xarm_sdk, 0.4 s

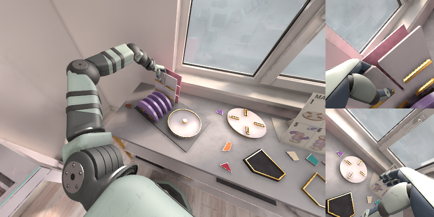R 464 -247 387, 0 0 -100, 100 0 0, 81, tips 13 -10 103, 18 89 104, 3 90 105, -11 90 102. L 612 386 202, 3 -22 -98, -99 15 -6, 16, tips 13 -25 104, 18 -53 105, 3 -54 106, -10 -54 102. Base. Head 34 50. Camera 118 44 621, 53 36 -77, 56 -83 0
right.set_servo_cartesian([463.7, -247.4, 387.3, -179.9, 0.0, 90.0])
right.set_gripper_position(850)
right.move_thumb(12.5, -10.3, 103.3)
right.move_index(17.8, 89.0, 104.3)
right.move_middle(3.3, 89.6, 105.3)
right.move_ring(-10.6, 89.9, 102.2)
left.set_servo_cartesian([612.2, 386.1, 201.6, -176.2, -12.1, -99.2])
left.set_gripper_position(169)
left.move_thumb(12.7, -24.9, 104.5)
left.move_index(17.6, -53.4, 105.4)
left.move_middle(3.5, -53.6, 105.6)
left.move_ring(-10.4, -53.8, 102.2)
base.move(0.0, 0.0, 0.0)
head.move(34.3, 50.0)

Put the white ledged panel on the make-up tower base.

right.set_servo_cartesian([463.8, -247.6, 387.2, -180.0, 0.0, 90.0])
left.set_servo_cartesian([611.9, 387.0, 194.4, -176.3, -12.1, -99.2])
left.set_gripper_position(172)
left.move_thumb(12.9, -24.7, 104.7)
left.move_index(17.6, -53.6, 105.5)
left.move_middle(3.5, -53.8, 105.7)
left.move_ring(-10.5, -53.7, 102.3)
